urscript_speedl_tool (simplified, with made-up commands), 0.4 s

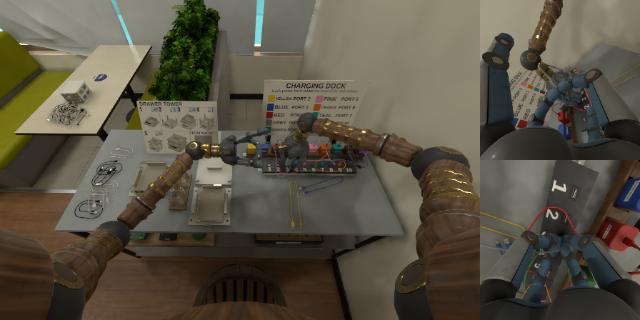R 257 829 585, -9 100 -1, 47 5 88, 5, tips 0 -16 178, 12 1 179, 0 9 178, -11 -1 177. L 93 625 499, 100 0 0, 0 0 -100, 0, tips 0 9 162, 116 0 177, 0 -9 162, -116 0 177. Base. Head 0 54. Camera 886, 0 81 59, 100 0 0

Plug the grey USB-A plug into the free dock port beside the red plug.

right: speedl(in_tool([0.000, 0.001, 0.006, 0.00, 0.00, 0.00]), a=5)
right: rq_move(255)
right: set_thumb([0.000, 0.000, 0.000])
right: set_index([0.000, 0.000, 0.000])
right: set_middle([0.000, 0.000, 0.000])
right: set_ring([0.000, 0.000, 0.000])
left: speedl(in_tool([0.000, 0.000, -0.001, 0.00, 0.00, 0.00]), a=5)
left: rq_move(255)
left: set_thumb([0.000, 0.000, 0.000])
left: set_index([0.000, 0.000, 0.000])
left: set_middle([0.000, 0.000, 0.000])
left: set_ring([0.000, 0.000, 0.000])
set_base([0.000, 0.000, 0.000])
set_head([0.00, 0.00])
